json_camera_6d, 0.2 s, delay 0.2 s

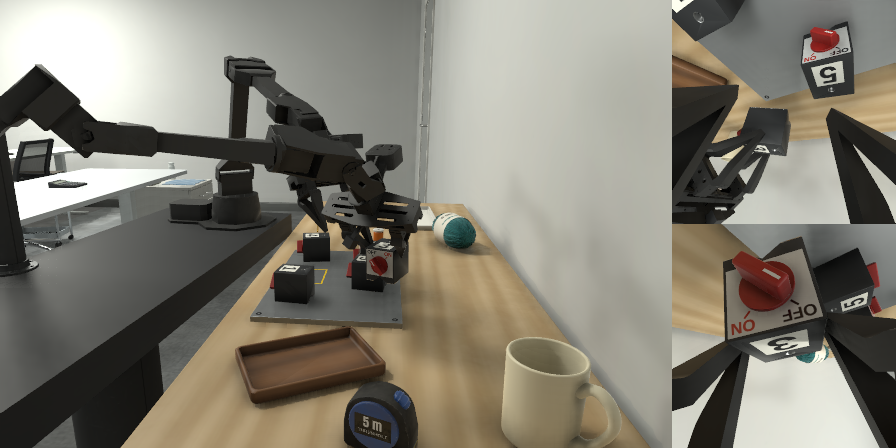R 83 39 761, 35 60 72, -86 -11 50, 50. L 8 -3 859, 30 94 -17, 79 -15 59, 66. Camera 341, 0 -97 -24
{"right": {"position": [0.083, 0.039, 0.761], "rotation": [-0.380, 0.795, -0.473, -0.857, -0.109, 0.504], "gripper": 0.050}, "left": {"position": [0.008, -0.003, 0.859], "rotation": [-0.531, 0.317, 0.786, 0.792, -0.145, 0.593], "gripper": 0.066}}

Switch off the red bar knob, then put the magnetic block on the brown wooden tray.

{"right": {"position": [0.070, 0.038, 0.741], "rotation": [-0.196, 0.815, -0.545, -0.959, -0.044, 0.279], "gripper": 0.039}, "left": {"position": [0.008, -0.003, 0.859], "rotation": [-0.530, 0.317, 0.787, 0.793, -0.145, 0.592], "gripper": 0.066}}
